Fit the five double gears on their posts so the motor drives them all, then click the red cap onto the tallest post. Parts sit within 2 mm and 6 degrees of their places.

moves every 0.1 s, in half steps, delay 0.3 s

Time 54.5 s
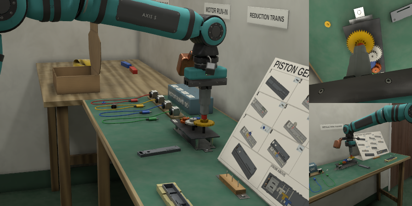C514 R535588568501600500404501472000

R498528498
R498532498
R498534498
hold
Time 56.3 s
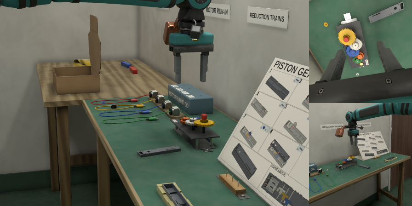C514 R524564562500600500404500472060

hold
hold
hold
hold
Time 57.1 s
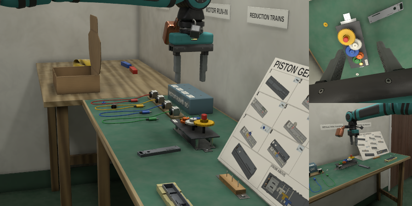C514 R524564562500600500404500472060

hold
hold
hold
hold
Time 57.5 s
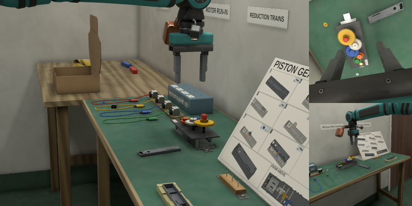C514 R524564562500600500404500472060

done
